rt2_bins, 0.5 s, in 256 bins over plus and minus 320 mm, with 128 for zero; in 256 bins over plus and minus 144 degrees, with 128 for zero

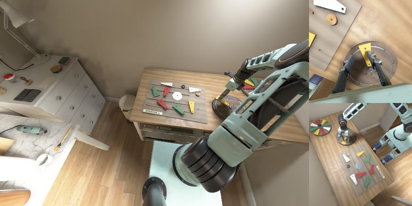R 529 -305 865, 0 -1 -100, 73 -68 0, 51. Base. Camera -11 145 1507, 53 8 -84, 14 -99 0

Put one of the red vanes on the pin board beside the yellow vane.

0 117 182 130 128 128 127 161 128 128 128
